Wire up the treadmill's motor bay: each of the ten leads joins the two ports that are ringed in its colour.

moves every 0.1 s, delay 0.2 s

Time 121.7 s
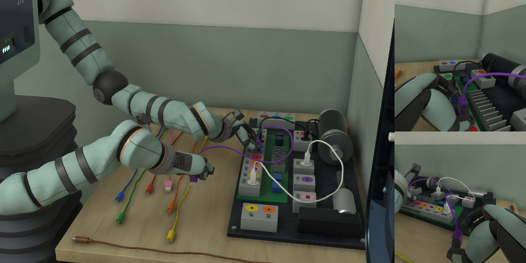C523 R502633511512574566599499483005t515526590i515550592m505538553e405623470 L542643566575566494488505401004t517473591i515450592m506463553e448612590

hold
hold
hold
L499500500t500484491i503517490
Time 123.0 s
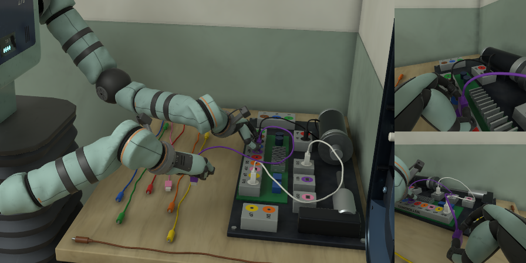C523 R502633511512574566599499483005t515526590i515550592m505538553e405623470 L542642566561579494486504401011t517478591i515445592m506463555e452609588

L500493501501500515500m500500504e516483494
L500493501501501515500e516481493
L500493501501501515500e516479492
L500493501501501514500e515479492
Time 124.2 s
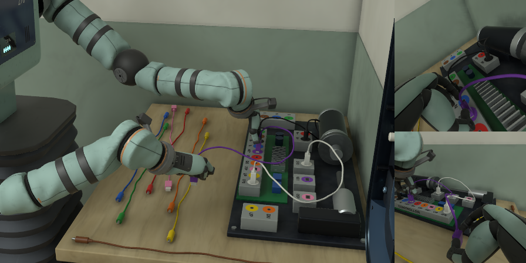C523 R502633511512574567599499483005t515526590i515550592m505538553e405623470 L542638566526596496483500401009t515476591i515446592m506464562e463596583

hold
Lt500499500
Lt500498500
Lt500497500
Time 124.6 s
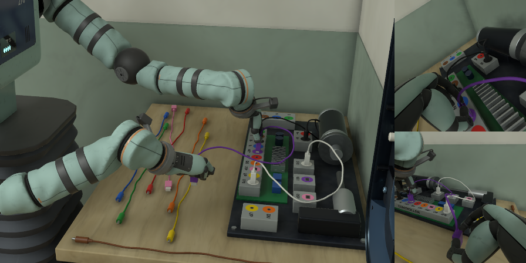C523 R502633511512574567599499483005t515526590i515550592m505538553e405623470 L542638566526596496483500401002t515472591i516451592m506464562e463596583

Lt500497498i500505498
Lt500499500i499500500
Li500499500
hold
hold
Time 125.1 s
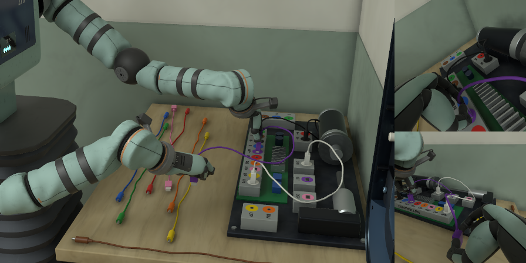C523 R502633511512574567599499483005t515526590i515550592m505538553e405623470 L542638566526596496483500401000t515470590i516453591m506464562e463596583

L498500501
L498501501
L497501501
L497501501
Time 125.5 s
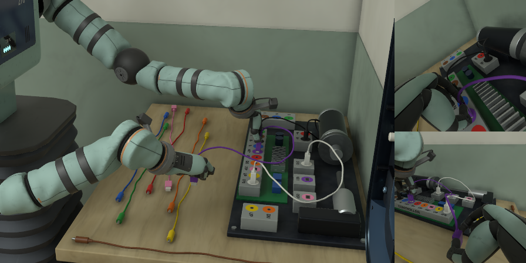C523 R502633511512574567599499483005t515526590i515550592m505538553e405623470 L542639566526596496483500401000t515470591i516452591m506464562e462596583

L498503501
L499505501t499500500
L499507501
L499508502t499499500i500502500
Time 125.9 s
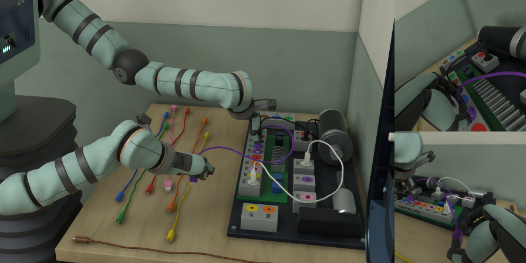C523 R502633511512574567599499483005t515526590i515550592m505538553e405623470 L542639566526596496483500401000t515469589i516452591m506464562e462596583

L499509502t500495498i501506498m500500498
L500510502t501489496i502511495m500500497
Lt501486493i502513492
Li502512493m500500497
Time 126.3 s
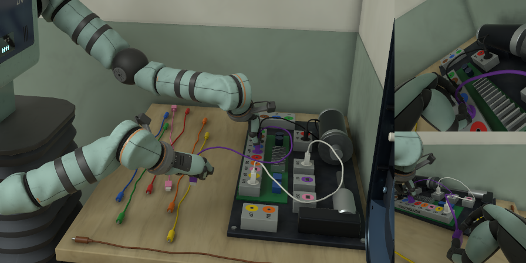C523 R502633511512574567599499483005t515526590i515550592m505538553e405623470 L542641566526596496483500401000t515469589i516452590m506464560e462596583

Lt501487494m500500497
hold
Li501512494m500500497
hold
Lt501491496i501509496
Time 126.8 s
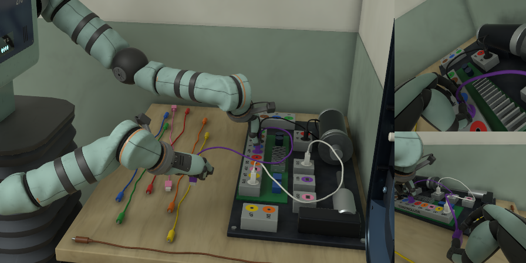C523 R502633511512574567599499483005t515526590i515550592m505538553e405623470 L541641566526596496483500401000t516469589i517452590m506464556e462596583

L499502501t500497499i500503499m500500501
L499498501500500500500t500501500i500499500
L500497501
R499497500 L496495501t500503500i500497500m500500501
R502489498 L483484503t500503500i500497500e489516507
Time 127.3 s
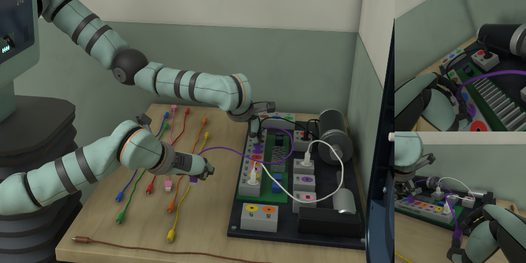C523 R502634511512574567599500483005t515526590i515550592m505538553e405623470 L542641566526596496483500401000t516469589i517452590m506464556e462597583

R507481495500499500500 L470472505500501500500t500506501i500494501m500500502e483524512
R512479492 L466467506502505501500t499505501i498495501m500500503e481523511
R515482489 L468465506503509502500t499504501i498496501m500500504e484518509
R517484488 L473467505505512503500t499503501m500500504e488513506
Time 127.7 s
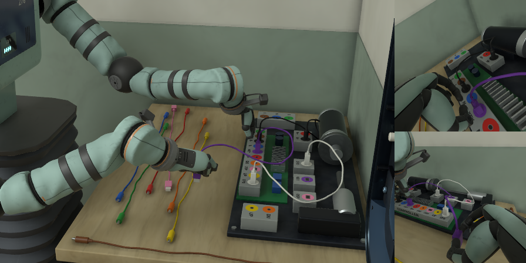C523 R505628509511574567599500484005t515526590i515550592m505538553e410621468 L533633567526596495481500402005t515474589i517447591m506464557e455606587

R519486488 L476470505506514504500i499498500e490509505
R519487488 L471476506506515505500e486512504
R518487487 L464483506506515505500e477517501
R517487487 L459490507506515504500e469519498
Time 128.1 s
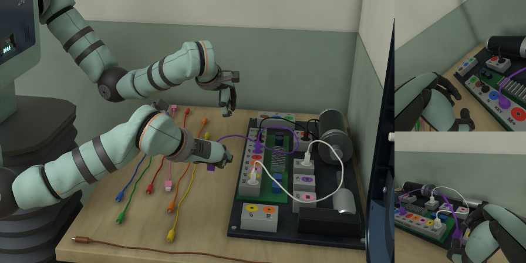C523 R513622504511574567599500485005t515526590i515550592m505538553e418616465 L521619569522598497463506407010t515477590i515444591m506464562e449612590

R518487487 L459493507505515504500e468518498
R519488487 L467496506505515504500e476513503
R518490488 L478498505506514504500e485509506
R511493493 L489499502504509503500
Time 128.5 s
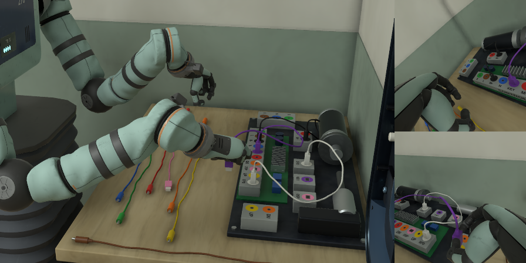C523 R521618497511574567599500485005t515526590i515550592m505538553e426610462 L504616572516599500442510419011t514477591i514443591m506464562e436620590

hold
hold
R498498501
hold
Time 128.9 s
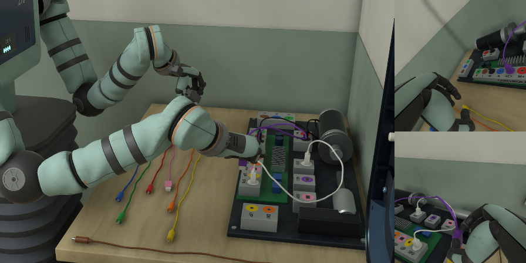C523 R526616495511574567599500484005t515526590i515550592m505538553e428608462 L501616573513599503433511426011t514477591i514443591m506464562e434621591

hold
hold
L499499501
Rt503518490 B501501503
B502504513
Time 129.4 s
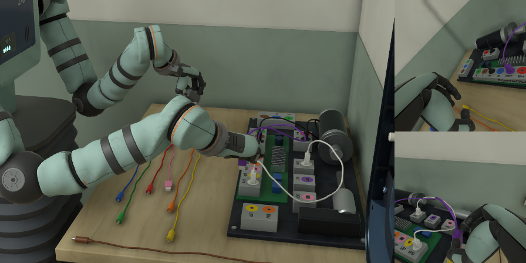C523 R525616495511574567599500484005t515526590i515550592m505538553e428608462 L501615573513599503434511426011t514477591i514443591m506464562e434621591

B504508528
B505513542
B507516553
B508519562
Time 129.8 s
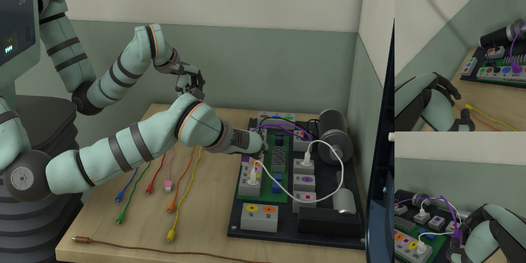C523 R530615504507573567600500490005t516526591i515550592m505538553e437608469 L500615581513599504438512422011t514477591i514443591m506464562e433621598

B509521568
B509522571
B509522571
B509521568
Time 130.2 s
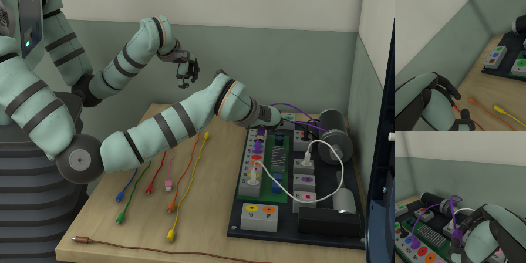C523 R541616542494574567600500509005t516526591i515550592m505538553e457608489 L497616611512599506454511412011t514477591i514443591m506464562e427621615

B508519562
B507516552
B506512541
B504508527
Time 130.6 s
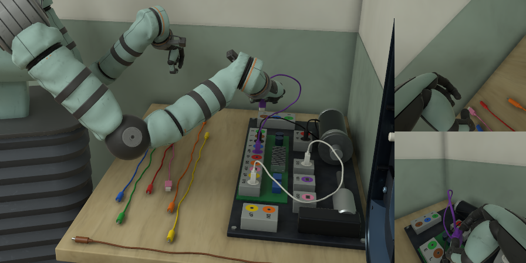C523 R544616581481574565596500529005t516526591i515550592m505538553e472608511 L487616641510599508473511404011t514477591i514443591m506464562e418621629

B502504512
hold
hold
hold
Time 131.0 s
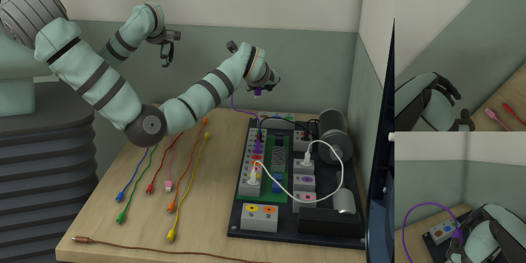C523 R543616595476574563593500535005t516526591i515550592m505538553e475608517 L483616650510599509479511403011t514477591i514443591m506464562e416621633

hold
hold
hold
hold
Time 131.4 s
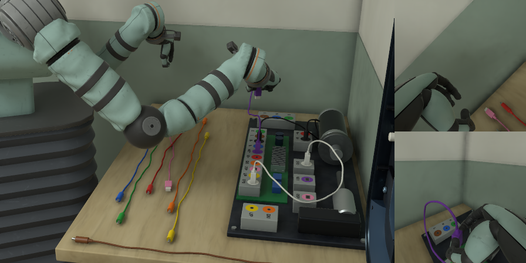C523 R543616594476574563594500535005t516526591i515550592m505538553e475608517 L483615649510599509479511403011t514477591i514443591m506464562e416621633

hold
hold
hold
hold
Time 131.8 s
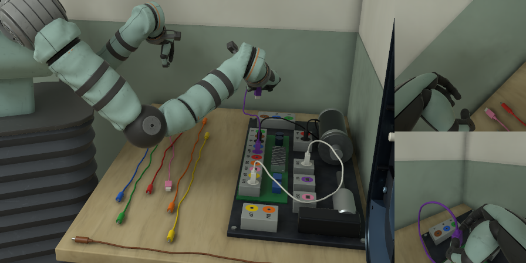C523 R543616594476574563594500535005t516526591i515550592m505538553e475608517 L483615649510599509479511403011t514477591i514443591m506464562e416621633

R499495499500508500500 L500497500497504499500
R498492497501516499500 L501495499495509499500
R498493495501518499500 L503494498494510499500e503498513
R499495493501518499500 L505494496494510499500
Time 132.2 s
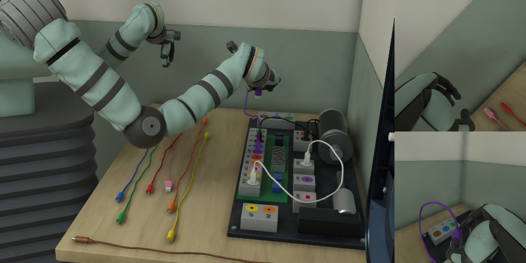C523 R544615594482574565596500528005t516526591i515550592m505538553e473610517 L484615649511599506475509404011t514477591i514443591m506464562e416621634

R501497490501518499500 L508495494494510499500
R502499488501518499500t500518490 L511495492493510498500
R503499485501519499500 L513495490493510498500
R503498484501519499500 L514496489494510499500
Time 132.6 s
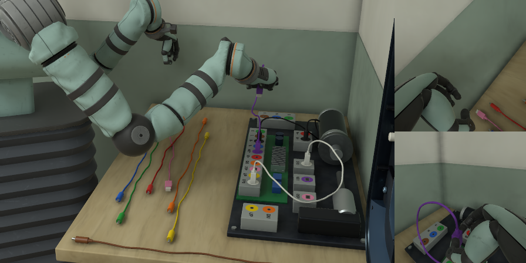C523 R545613590501573569600498500005t516526591i515550592m505538553e467615519 L487613647512599495460500408011t514477591i514443591m506464562e418619638

R503499482501518499500e491506500 L516495488494510499500e511492515
R504499481500518499500e494504497 L517496487493510499500e512490519
R505499480500518499500e493504503 L518496485493510498500e512489518
R505498479501518499500e495503501 L520496484493510498500e513487522
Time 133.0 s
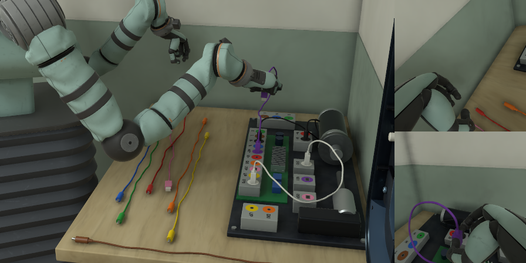C523 R547613582521571567596497472005t516526591i515550592m505538553e462618519 L494612641512598484447493416011t514477591i514443591m506464562e423616643

R505498478501519499500e498501497 L521496484493510498500e514482530
R506499477501519499500e498501500 L521496484493510498500e515478531
R506499476501518499500e500500499 L521497484494510498500e514480522
R506499476500518499500e502499499 L521497484494510499500
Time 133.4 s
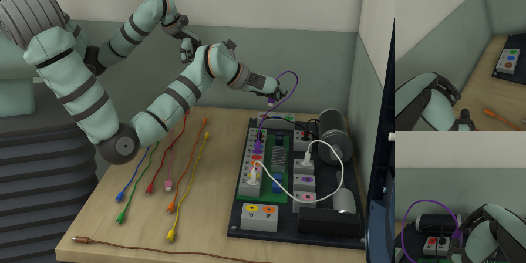C523 R551613573540570559585497447005t516526591i515550592m505538553e460619519 L504611634511596473435486426011t514477591i514443591m506464562e429609654

R507498475500519499500e501499505 L522497483493510499500
R507498475501519499500e503498504 L523497482493510498500
R506499476501518499500e506497501 L522498482493510498500
R507499477501518499500e506497504 L521499483493510498500e512486502
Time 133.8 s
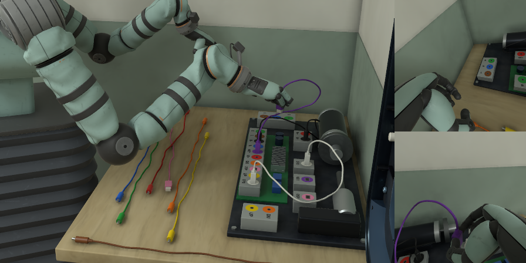C523 R555613561556569547566497425005t516526591i515550592m505538553e461619520 L514610626507592463424480438011t514477591i514443591m506464562e435602656

R507498477501518499500e508495503 L521499484493510498500e513483505
R507498477500518499500e509494504 L521499485494510498500e512485501
R506498478500519499500e508495509 L519499485493510498500e511488495
R506499479501519499500 L518500486493510498500e511487496
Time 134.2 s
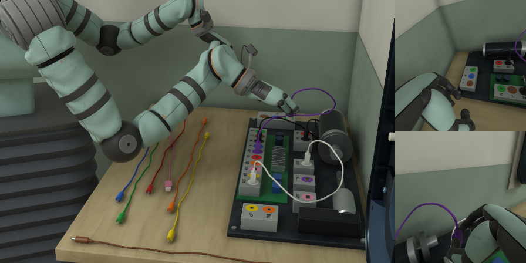C523 R559613550567567531544497410005t516526591i515550592m505538553e463617521 L523610619502588453415476453011t514477591i514443591m506464562e441596656

R506502481501518499500 L517500487494510498500e511484499
R505506481501518500500 L516500488494510498500e511483500
R505510483501519499500 L514501490493510498500e510485498
R505516485500519499500 L512502491493510498500e509488494
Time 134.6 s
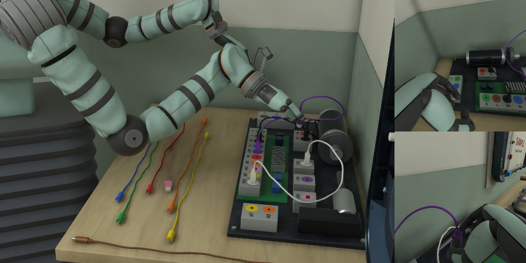C523 R562615540574566512517498402005t516526591i515550592m505538553e466615526 L532611612496583445409475469011t514477591i514443591m506464562e446589655

R504520487500518499500 L510502492494510498500
R504525488501517499500 L507502494494509498500
R503535488501510500500 L505502496493509498500
R502540490500503500500 L502502498494509499500
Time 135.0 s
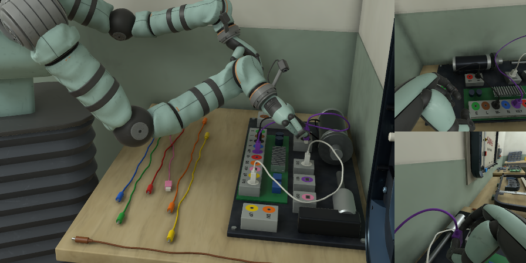C523 R565623533575565491489499401005t516526591i515550592m505538553e469612532 L537612608488578438404474486011t514477591i514443591m506464562e449585652

R500526493 L500501499497506499500
hold
hold
hold
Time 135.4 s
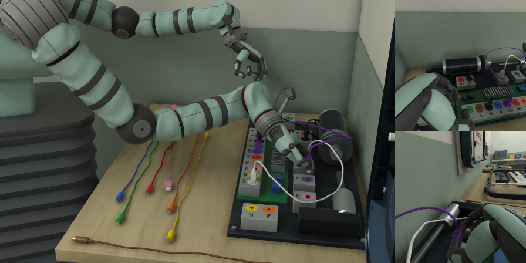C523 R566637529575565487483500401005t516526591i515550592m505538553e469613531 L538613607483574434403475498011t514477591i514443591m506464562e451584650

R499498500
hold
hold
L498498501
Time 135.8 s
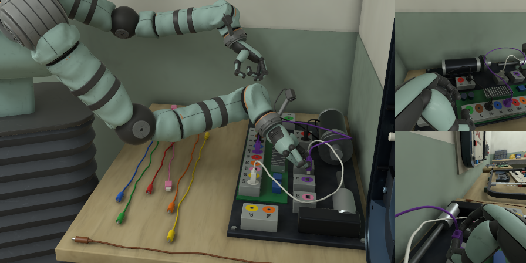C523 R566636529575565487484500401005t516526591i515550592m505538553e469613531 L538613607483574435403475497011t514477591i514443591m506464562e451584650

hold
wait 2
R498503501498500502500
R497507501496500504500
R498506501497500503500
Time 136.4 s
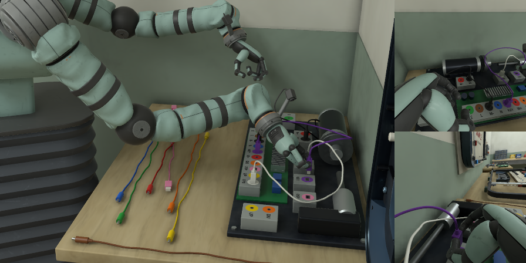C523 R566637529574566487484498401005t516526591i515550592m505538553e469612531 L538613607483574435403475497011t514477591i514443591m506464562e450584650

R499505501
R499503500
R498502500
R498501500
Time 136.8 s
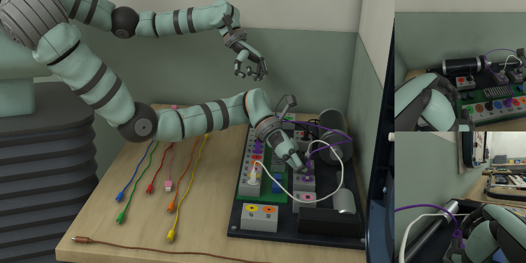C523 R566640530572568485484495401005t516526591i515550592m505538553e470612532 L538613607483574435403475497011t514477591i514443591m506464562e450584650

R498501500
hold
R499500500
R499500500500500501500
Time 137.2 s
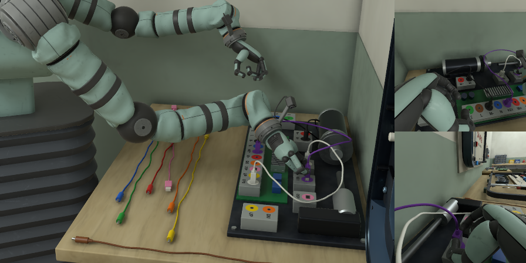C523 R566641530572567485484495401005t516526591i515550592m505538553e469612532 L538613607483574435403475497011t514477591i514443591m506464562e450584650

hold
hold
R499498500
R499497501
R499497500
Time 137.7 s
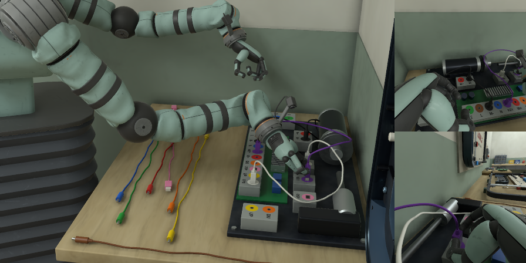C523 R566641530572568485484495401005t516526591i515550592m505538553e470612532 L538613607483574435403475497011t514477591i514443591m506464562e450584650

R498497499
R498498499
hold
R499501500 L498498500
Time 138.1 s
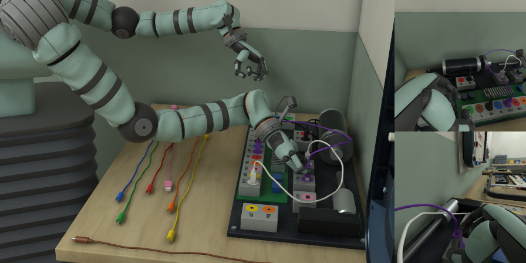C523 R566641529572568485484495401005t516526591i515550592m505538553e469612532 L538613607483574435403475497011t514477591i514443591m506464562e450584650

R499502500
hold
hold
hold
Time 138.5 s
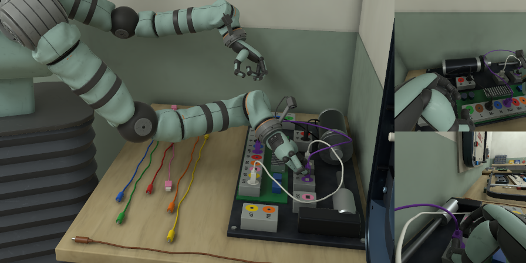C523 R566641529572568485484495401005t516526591i515550592m505538553e470612532 L538613607483574435403475497011t514477591i514443591m506464562e450584650

R499502501499501501500t502525483i506477480
R500504501498501502500t503528480i507475477
R500505501t503529479i507473476
R499507500
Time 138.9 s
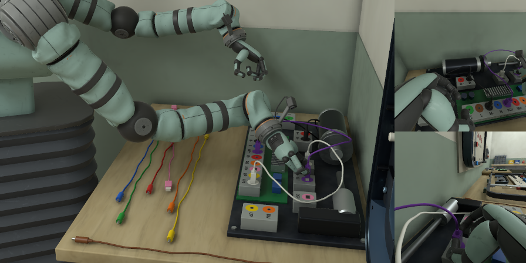C523 R566641530571568483483494402005t516526591i515550592m505538553e470611533 L538613607483574435403475497011t514477591i514443591m506464562e450584650

R500508500500500501500
R500508500i507473475
R500505500e501498505
hold
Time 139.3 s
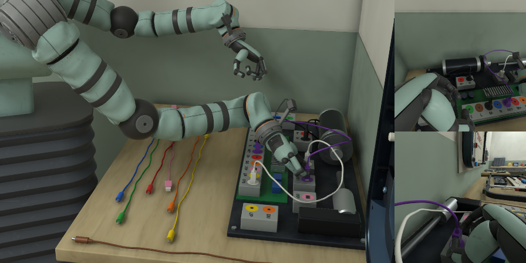C523 R566643530570569483483493402005t516527591i515550592m505538553e471610533 L538613607483574435403475497011t514477591i514443591m506464562e451584650

hold
hold
hold
R499499500t500516491i503483490
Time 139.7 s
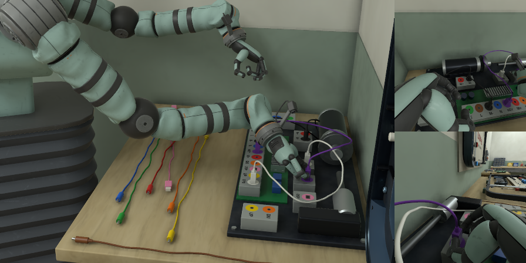C523 R566644530570569483483493402005t516527591i515550592m505538553e471610534 L538613607483574435403475497011t514477591i514443591m506464562e450584650

R499497500t500500501i500499500
R499497501t500499500i500501500
R496495502t500498500i499502500
R484484505t500498499i500502499
R470471507499499500500t500497499i500502499
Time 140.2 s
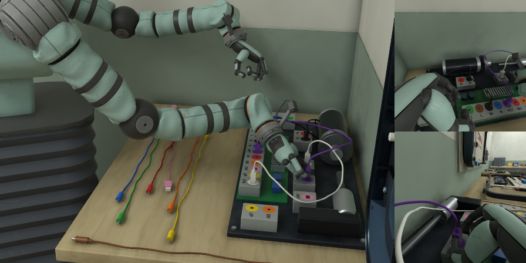C523 R566643530570569483483493402007t516525591i515552593m505538553e470611534 L538613607483574435403475497011t514477591i514443591m506464562e450584650

R465464507497494503500t499496500i499505500m500499503
R468463506494489505500t499498500i500504500m500500505
R477463504492487506500i500502500m500500505
R486466502492488507500t499500500m500500505e496504490
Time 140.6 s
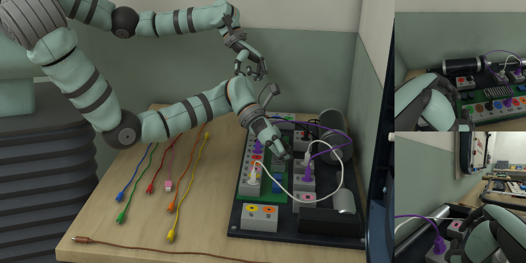C523 R553629533569572486493488401012t516522591i514556592m505537555e458619534 L538613608483574435403475497011t514477591i514443591m506464562e450584650

R493479501495492504500m500499504
R497492500498497501500t499500500m500499504
hold
R499498500
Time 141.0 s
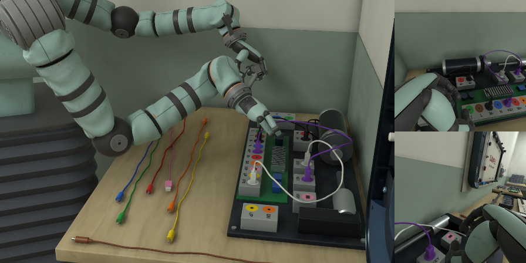C523 R549621534565575489506481402012t515522591i515557592m505537561e456620531 L538613607483574435403475497011t514477591i514443591m506464562e450584650

hold
B491497500
B477493501
L495496497500500500500 B463489501
B454486501
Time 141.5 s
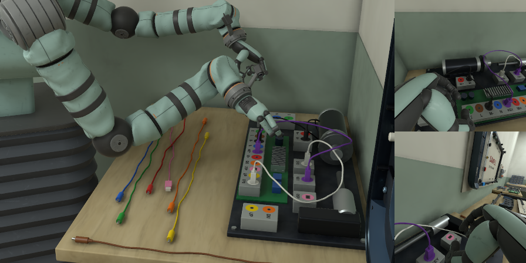C523 R548621533565575489506480402012t514522591i515557592m505536562e452620528 L537614607483573434403475498011t514477591i514443591m506464562e446584647

B450485502
B454486502
B463488501
B478493500
